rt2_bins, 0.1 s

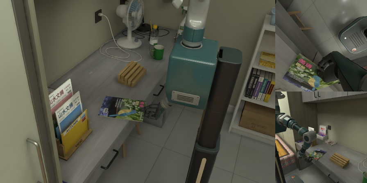R 271 -287 753, 97 14 -20, -20 -4 -98, 0, tips 15 38 124, 24 53 125, 7 53 125, -10 41 58, -21 40 53. Base. Camera -4 965 1808, 20 -79 -58, -96 -28 6

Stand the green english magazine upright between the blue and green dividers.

0 130 128 135 128 132 126 255 128 127 128 128 128 128 128 129 128 127 129 128 128 128 128 128 128 128
